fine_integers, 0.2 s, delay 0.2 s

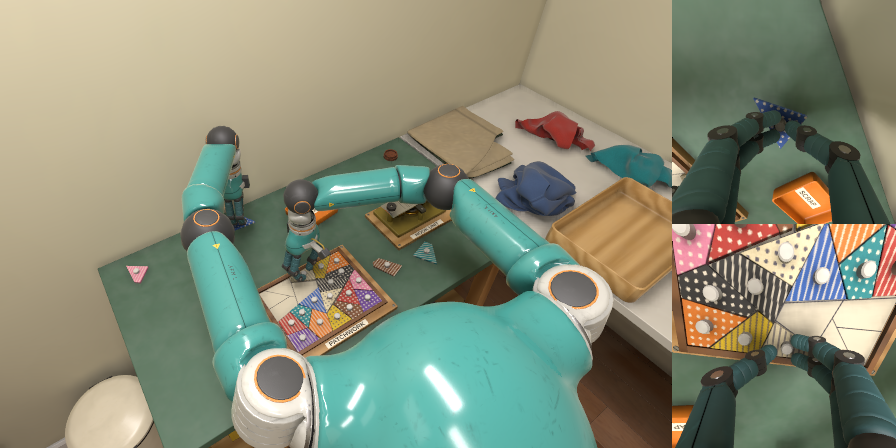R 480 106 36, -3 4 -100, -49 87 5, 15, tips 0 -16 145, 12 15 147, -12 15 146. L 688 229 56, -5 1 -100, 97 -26 -5, 4, tips 0 10 145, 12 -11 146, -12 -11 146. Base. Camera -152 219 882, 65 -20 -73, -30 -95 -1
48041,10648,3631,7909,-30186,-747,1453,0,-1639,14536,1151,1538,14664,-1152,1510,14629,68820,22855,5602,-24562,-18908,535,408,0,975,14452,1151,-1143,14619,-1152,-1144,14551,0,0,0

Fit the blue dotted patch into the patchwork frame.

48010,10198,5454,8457,-30118,-759,1628,0,-1653,14548,1152,1580,14676,-1151,1536,14644,67696,22503,6160,-24885,-18462,528,0,0,603,14326,1152,-820,14516,-1151,-746,14452,11,-22,1
